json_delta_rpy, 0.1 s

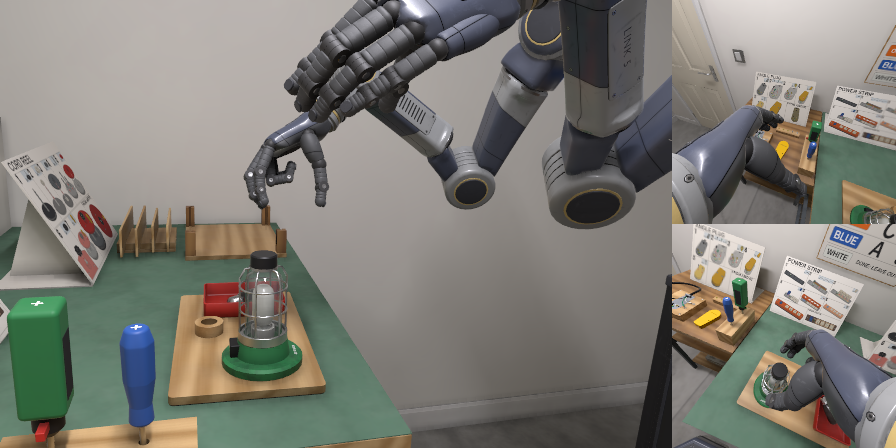R 491 -219 272, -1 38 -92, 100 3 0, 70, tips 15 5 125, 24 89 125, 7 89 125, -10 40 66, -21 39 59. L 500 105 423, 42 -47 -78, -80 -59 -7, 96, tips 15 12 123, 21 -106 124, 4 -106 125, -13 -107 122, -28 -104 102. Base. Camera 623 548 423, -25 -94 -23, -97 24 5

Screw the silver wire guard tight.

{"right": {"position": {"x": -5.2, "y": -0.9, "z": 3.0}, "rotation": {"roll": 1.8, "pitch": -0.1, "yaw": -6.7}, "grip": 0.73}}
